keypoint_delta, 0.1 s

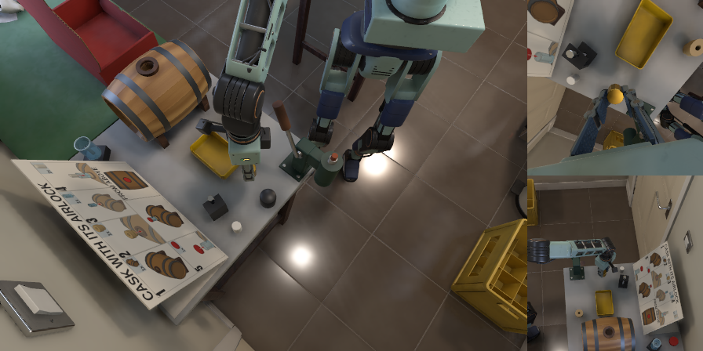R -35 675 291, 1 100 0, -5 0 100, 32. Camera 1610, 0 93 37, 100 0 0

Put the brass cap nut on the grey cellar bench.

R496529503493500509507500490
